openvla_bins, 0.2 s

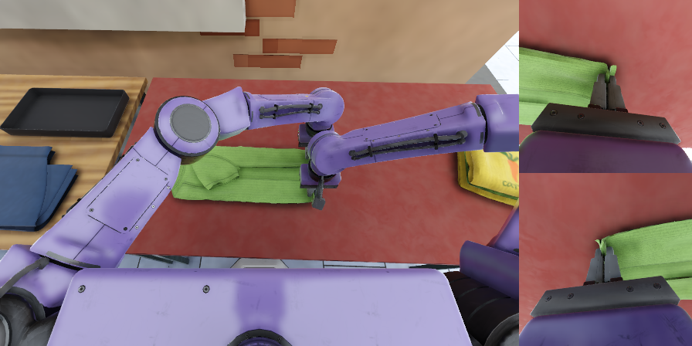R 158 54 632, 5 47 88, -100 0 6, 7. L 166 -62 694, 5 47 88, 100 0 -6, 7. Base. Head 0 62. Camera 617, 0 -47 -88

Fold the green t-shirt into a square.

132 122 116 127 136 124 13 131 122 117 128 136 124 15 128 128 128 128 128
